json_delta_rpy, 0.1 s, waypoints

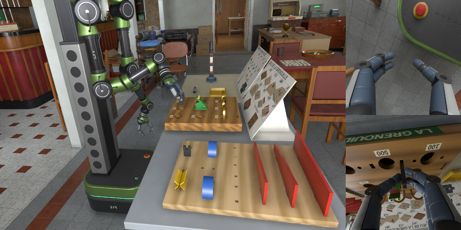R 488 -141 836, 49 7 -87, -2 100 7, 3, tips 0 -10 145, 12 9 147, -12 10 146. L 126 281 381, 22 -11 -97, -93 -34 -17, 40, tips 0 29 146, 12 -28 147, -12 -28 147. Base. Camera 677 -1359 1284, -18 90 -40, 98 16 -7

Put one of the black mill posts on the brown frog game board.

{"right": {"position": {"x": 0.0, "y": 0.5, "z": -8.9}, "rotation": {"roll": 0.1, "pitch": 0.1, "yaw": 0.0}, "grip": 0.00, "thumb": {"thumb_x": 0.0, "thumb_y": 11.1, "thumb_z": -5.0}, "index": {"index_x": 0.0, "index_y": -10.3, "index_z": -4.2}, "middle": {"middle_x": 0.0, "middle_y": -9.7, "middle_z": -4.4}}, "left": {"position": {"x": 0.0, "y": 0.5, "z": -0.5}, "rotation": {"roll": 0.1, "pitch": 0.5, "yaw": -0.5}, "grip": 0.32, "thumb": {"thumb_x": 0.0, "thumb_y": -0.1, "thumb_z": 0.3}, "index": {"index_x": 0.0, "index_y": -0.3, "index_z": 0.1}, "middle": {"middle_x": 0.0, "middle_y": -0.3, "middle_z": 0.1}}, "base": {"forward": 0.1, "left": -0.3, "turn_left": 0.0}}
